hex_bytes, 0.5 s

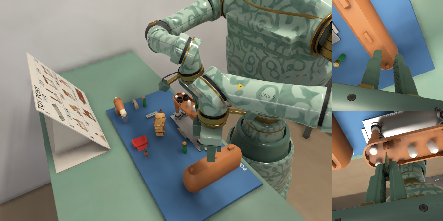R 68 487 590, 20 97 11, -47 0 88, 7. L 77 504 413, 1 100 0, -21 0 -98, 19. Base. Camera 657, -5 64 76, 100 8 0

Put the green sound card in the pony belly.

81580583E800800800FFC800800800800800800D35800800800
